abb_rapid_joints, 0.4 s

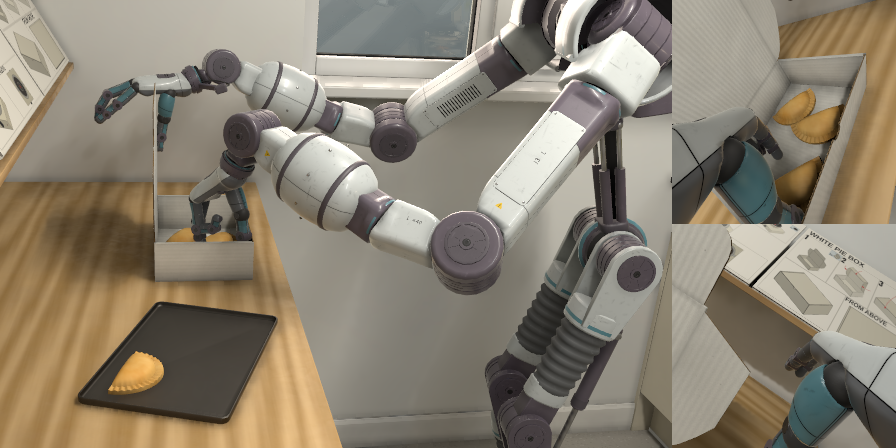R joints 56 14 -15 74 31 -49 -8, 974 -157 1052, 45 16 -88, 84 27 48, 119, tips 21 -14 152, 30 130 154, 6 130 154. L joints 49 27 -33 94 39 -83 6, 732 144 913, -15 8 -99, -88 45 17, 48, tips 21 -12 154, 21 -106 154, 8 -54 93. Torso joints 545. Base. Camera 567 1622 1507, -3 -94 -34, -100 1 6
T_ROB_R: MoveAbsJ [56.0,13.6,-15.4,74.0,30.7,-48.8,-7.5], vmax, fine, tool0;
T_ROB_R: g_MoveTo 119.0;
T_ROB_R: Set_thumb [21.3,-13.7,151.9];
T_ROB_R: Set_index [29.9,129.7,153.6];
T_ROB_R: Set_middle [5.8,130.3,154.5];
T_ROB_L: MoveAbsJ [48.5,27.0,-33.1,93.8,39.3,-82.8,5.8], vmax, fine, tool0;
T_ROB_L: g_MoveTo 47.7;
T_ROB_L: Set_thumb [21.2,-12.2,153.6];
T_ROB_L: Set_index [21.3,-106.3,154.5];
T_ROB_L: Set_middle [8.1,-54.3,92.6];
Set_torso [545.1];
Set_base [0.0,0.0,0.0];

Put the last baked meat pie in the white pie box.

T_ROB_R: MoveAbsJ [56.0,13.5,-15.5,73.9,30.6,-48.7,-7.5], vmax, fine, tool0;
T_ROB_R: Set_thumb [21.2,-13.5,151.9];
T_ROB_R: Set_index [30.0,129.5,153.6];
T_ROB_R: Set_middle [5.7,130.2,154.5];
T_ROB_L: MoveAbsJ [50.8,30.6,-29.3,96.2,42.9,-87.4,6.0], vmax, fine, tool0;
T_ROB_L: g_MoveTo 46.1;
T_ROB_L: Set_thumb [21.2,-12.3,153.6];
T_ROB_L: Set_index [21.3,-104.2,154.5];
T_ROB_L: Set_middle [8.1,-54.3,92.7];
Set_base [0.0,0.1,0.0];
